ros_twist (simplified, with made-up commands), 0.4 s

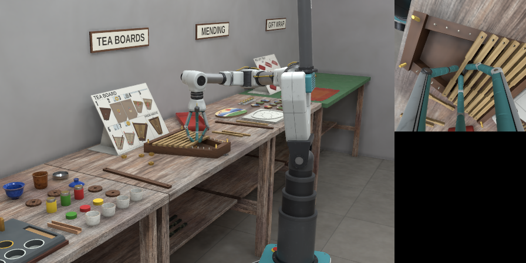R 512 -155 50, -1 -2 -100, 98 -19 0, 22, tips 0 -11 200, 17 12 199, -17 12 200. Base. Camera -212 1920 687, 32 -91 -26, -94 -33 1

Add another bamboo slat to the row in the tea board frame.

twist: {linear: {x: 0.000, y: -0.011, z: 0.044}, angular: {x: 0.00, y: 0.01, z: -0.02}}
gripper: {position: 0.034}
thumb: {thumb_x: 0.000, thumb_y: -0.018, thumb_z: 0.000}
index: {index_x: 0.009, index_y: 0.001, index_z: 0.000}
middle: {middle_x: -0.009, middle_y: 0.001, middle_z: 0.000}
cmd_vel: {linear: {x: 0.000, y: 0.000}, angular: {z: 0.000}}
